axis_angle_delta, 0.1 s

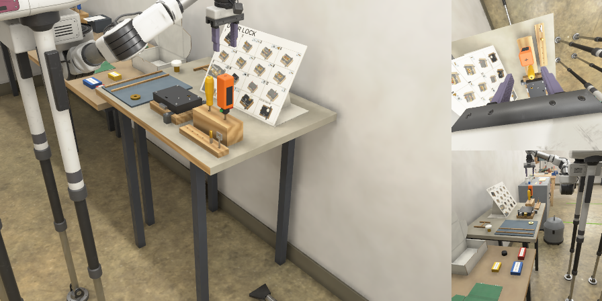R 598 -319 1207, 0 1 -100, -100 -1 0, 57. Base. Camera -291 -1459 1691, 53 68 -51, 79 -62 0

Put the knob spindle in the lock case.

position: -2.1 -0.9 0.5; rotation: 0.99 0.12 0.00 4.0; gripper: 2.1
base: 0.0 0.0 0.0
